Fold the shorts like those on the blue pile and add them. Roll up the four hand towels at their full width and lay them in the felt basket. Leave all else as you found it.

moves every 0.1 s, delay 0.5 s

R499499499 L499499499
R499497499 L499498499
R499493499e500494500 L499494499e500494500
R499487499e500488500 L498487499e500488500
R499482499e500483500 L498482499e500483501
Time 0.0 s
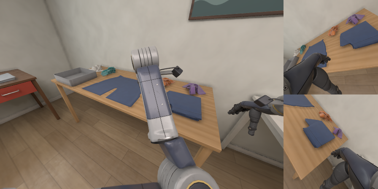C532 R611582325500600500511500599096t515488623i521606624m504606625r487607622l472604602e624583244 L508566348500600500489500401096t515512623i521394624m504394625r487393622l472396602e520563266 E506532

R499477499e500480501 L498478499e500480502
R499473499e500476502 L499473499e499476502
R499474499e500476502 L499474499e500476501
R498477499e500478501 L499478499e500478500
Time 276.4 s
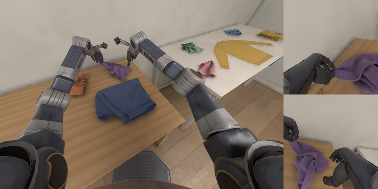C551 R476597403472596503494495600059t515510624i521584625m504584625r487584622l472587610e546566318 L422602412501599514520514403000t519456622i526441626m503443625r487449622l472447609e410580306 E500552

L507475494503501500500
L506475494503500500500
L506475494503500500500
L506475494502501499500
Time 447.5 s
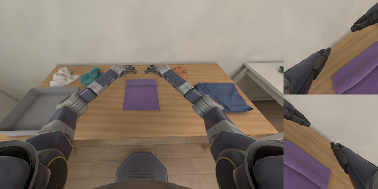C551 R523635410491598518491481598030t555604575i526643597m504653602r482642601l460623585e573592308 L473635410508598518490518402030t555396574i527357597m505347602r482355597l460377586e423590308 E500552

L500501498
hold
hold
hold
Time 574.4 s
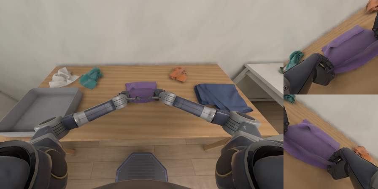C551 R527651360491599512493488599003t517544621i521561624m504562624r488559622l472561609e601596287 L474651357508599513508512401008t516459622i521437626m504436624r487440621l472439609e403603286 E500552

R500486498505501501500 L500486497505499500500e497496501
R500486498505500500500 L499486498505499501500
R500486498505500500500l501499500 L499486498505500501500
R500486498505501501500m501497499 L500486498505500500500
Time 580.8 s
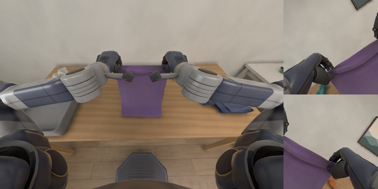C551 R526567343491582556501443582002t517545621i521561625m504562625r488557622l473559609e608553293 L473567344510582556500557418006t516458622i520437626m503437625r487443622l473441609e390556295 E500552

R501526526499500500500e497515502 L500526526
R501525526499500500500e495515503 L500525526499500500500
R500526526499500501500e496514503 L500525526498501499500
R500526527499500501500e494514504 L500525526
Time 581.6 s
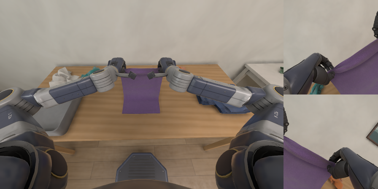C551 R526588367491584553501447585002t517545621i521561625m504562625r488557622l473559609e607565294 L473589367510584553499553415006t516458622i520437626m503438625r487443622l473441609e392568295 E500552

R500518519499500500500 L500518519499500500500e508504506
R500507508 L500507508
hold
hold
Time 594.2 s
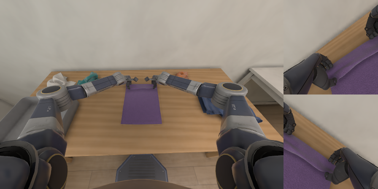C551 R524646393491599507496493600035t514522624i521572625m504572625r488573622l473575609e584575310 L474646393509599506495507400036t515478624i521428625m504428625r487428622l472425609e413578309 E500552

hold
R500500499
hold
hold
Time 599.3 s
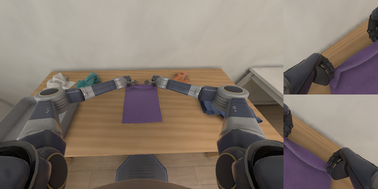C551 R524645391491597523497477597005t517541622i521560625m504560625r488557621l473558609e588577306 L474645391510597523497523403001t516457621i520441625m504442625r488444622l473443609e409580306 E500552

R501503490509501500500 L500503490508499500500t500491496l500501500
R501504490508501500500 L499503490508499500500
R500504489507501501500 L499504489508499499500m501504498
R500504487507500501500 L500505487508500499500
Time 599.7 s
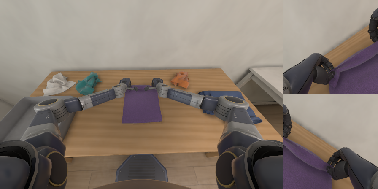C551 R524645387490592538498462592004t517541622i521561625m504560625r488556621l473557609e592587300 L474645388510592538498538408000t516457622i521440626m504442625r488445622l473444609e405589299 E500552

R500503490505500500500 L500503490505500500500
R500501495
L500500499
hold
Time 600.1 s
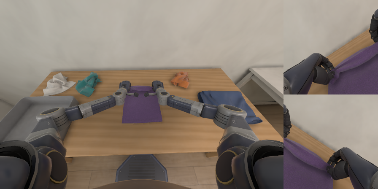C551 R524646384490587548500452588004t517541622i521561625m504560625r488556621l473557609e593595294 L474646384510588547499548412000t516457622i522440626m504442625r488447622l473445609e404597293 E500552

hold
R500496502505500500500 L500495502505500500500
R501493506510501501500 L499492506510499499500
R501494511512501501500e492510498 L499494511512499499500t500491497e508510497
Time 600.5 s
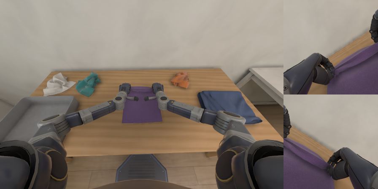C551 R524647381490584554500446584004t517541622i521561625m504560625r488556621l473557609e594600290 L474648381510584554500554416000t517457622i522440626m504443625r488447622l473445609e404603288 E500552

R501496514512501501500 L500497514512499499500
R500500515510501501500 L500500515511499499500
R500503513509501500500 L500503513509499500500
R500506507507501500500 L499505507506499500500i499511496
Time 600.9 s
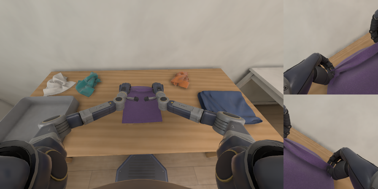C551 R524646382490581558501442581004t517541622i521561625m504560625r488556621l473557609e593601289 L474646382510581558500558419000t517456621i522440626m504443625r488447622l473445609e405604287 E500552

R500506501 L500507500504500500500
R500505495502500500500 L500506495502500500500
R500504492501500500500 L500504492
R501502494 L500502494
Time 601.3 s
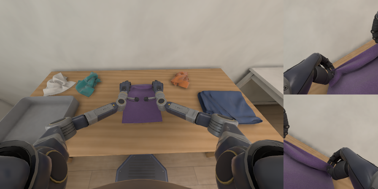C551 R524645389490571570503430571004t517542622i521561625m504560625r488556621l473557609e589605288 L474645389510570570502571429000t517456622i522440626m504442625r488447622l473445609e409608286 E500552

hold
hold
hold
hold
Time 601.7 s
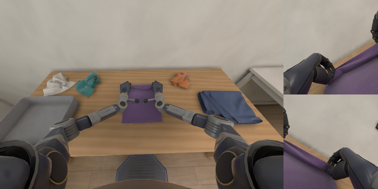C551 R524648389491567574503426567004t517542622i521561625m504560625r488556621l473557609e586608288 L474648389510567574502574433000t517456622i522440626m504442625r488447622l473445609e412610286 E500552

hold
L499498499
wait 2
R500500499
hold
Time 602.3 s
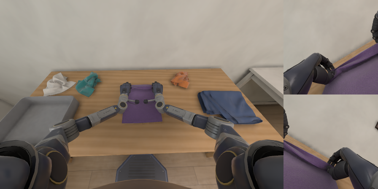C551 R524648389491567574503426567004t517542622i521561625m504560625r488556621l473557609e587608287 L474649389510567574503574433000t517456622i522440626m504442625r488447622l473445609e411611285 E500552

hold
R501497499498500500500 L498497499498500500500t500493498i498510497
R502496500495500500500t500509497 L497495500495500500500t500494498i499509497m500503499
R503496501492499500500t500508497i500492497 L498495501492500500500t499498499i499507497m500502499r500499500l500499500
R503496501489499499500 L499497501489501501500t499504501i500504499m499500500r500496500l500496500
R502496501488500499500t499508498e506483512 L499497501488501501500t499508502i499501499m500499500r500494500l500494500e492482514
R501496501488499499500t499507498i499493498 L499497500488501501500t499510502i499498500m500497500r500493500l500493500
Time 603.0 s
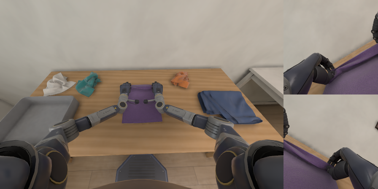C551 R524648389491567574503426567004t517542622i521561625m504560625r488556621l473557609e587608287 L474648389510567574502574433000t517456622i522440626m504442625r488447622l473445609e411611285 E500552

R500497501488499499500t499504499i499495499m501498500r500501500l500501500 L500497499488502501500t498509502m500497500l500495500
R500497500490499500500t499497500i500498499m501500500r500504500l500504500 L501497499490502500500t499506501i500498500
R500497500491499500500t498493501i500501500m500501500r500505500l500506500 L501497500491501500500t500501500
R500497500491499499500t498491501i500503500m500503500r500507500l500507500 L501498500491501501500t500501500i500498500m500498500r500497500l500497500
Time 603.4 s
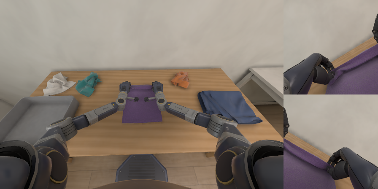C551 R524648389490575565502435576004t517541622i521560625m504560625r488556621l473557609e589605289 L473647389510575565502565424002t516458622i522441626m504442625r488446622l473444609e409608287 E500552

R500497501491499499500t498491502i500504501m500504501 L500497501491501501500m500498500
R500497501491499499500t499494501 L500497501491500501500r500498500
R500497501491499500500t500498500i500501500m500501500e498477514 L500497501491500501500
R500496501491499500500t500499500i500502500m500502500r500502500l500503500 L500496501491501500500t500503500i500497500m500497500r500498500l500498500
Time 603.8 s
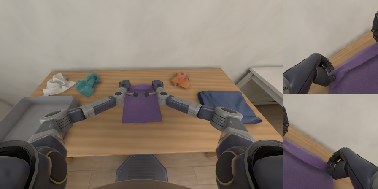C551 R525647389490585552500448586005t517539623i521560625m504560625r488557621l473558609e591598294 L473647389511585551500552414014t515468625i521439625m504439625r488439622l473437609e406600292 E500552

R501495502489499499500 L500495502489501500500
R500495503488499499500t500498500i500503500m500503500r500503500l500503500 L500495503488501501500t500503500i500497500m500497500r500497500l500497500e506469518
R500494505489500499500 L500494505489501501500t500502500
R499494507490499499500t500497500i500502500m500502500r500503500l500502500 L500494507490501500500t500503500i500498500m500498500r500497500l500497500
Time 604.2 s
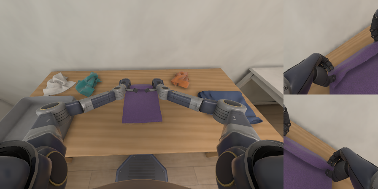C551 R525647389490592539499461592019t515529625i521563626m504564626r488563621l473565609e592590299 L473646389510591539498539408017t515469625i521437625m504437625r488436622l472435609e406592298 E500552

R500494507490499500500t500498500l500502500 L500495507490501500500m500498500r500498500
R500494507491500500500t500497500i500502500m500502500r500503500l500503500 L500494507491501501500t500503500i500497500m500497500r500497500l500497500
R500494507492500500500i500502500m500502500e487487509 L500494507492501501500
R500495506493499500500r500501500 L500495506493500500500r500499500l500499500
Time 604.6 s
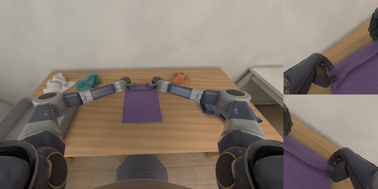C551 R525646389490596526497474596022t515528625i521565626m504565626r488565621l473568609e590579305 L473646389510596526497526404021t515471625i521435625m504435625r487435622l472433609e407581304 E500552

R500496503 L500496503496500500500
R499498500499500500500
L500499499500500500500e503498502
hold
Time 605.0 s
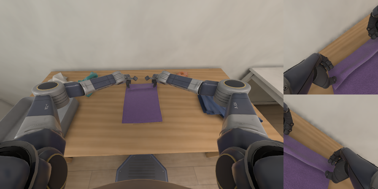C551 R525643392491599509496491599027t515526625i521567626m504568625r488569621l473570609e586571309 L473643393509599509495509401027t515474625i521432625m504432625r487431622l472430609e411573309 E500552

hold
hold
hold
hold
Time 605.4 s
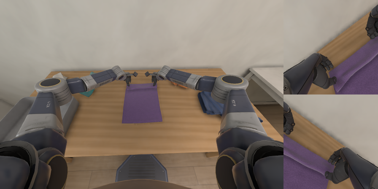C551 R525642394491600503495497600029t515524624i521569626m504569625r488570622l473572609e583568311 L473642394509600502495503400030t515475625i521431625m504431625r487430622l472428609e414571311 E500552

R500499498
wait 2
B501500500
B507500500
B516500501
B522500502
R500502502 B519501501
